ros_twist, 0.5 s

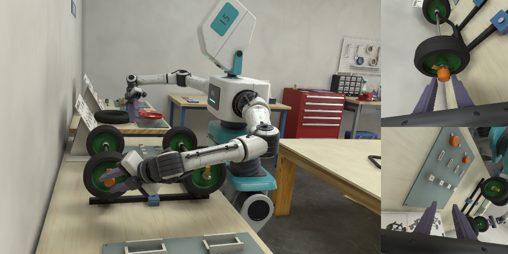R 481 -376 160, -7 70 -71, -44 62 65, 41. L 559 467 134, 61 -65 -46, -65 -7 -76, 37. Base. Camera 507 1422 533, -18 -96 -22, -98 17 8

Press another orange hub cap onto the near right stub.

right_twist: {linear: {x: -0.017, y: 0.002, z: -0.006}, angular: {x: -0.01, y: 0.06, z: -0.03}}
right_gripper: {position: 0.041}
left_twist: {linear: {x: -0.012, y: 0.013, z: 0.008}, angular: {x: 0.00, y: 0.00, z: 0.00}}
left_gripper: {position: 0.041}
cmd_vel: {linear: {x: 0.000, y: 0.000}, angular: {z: 0.002}}
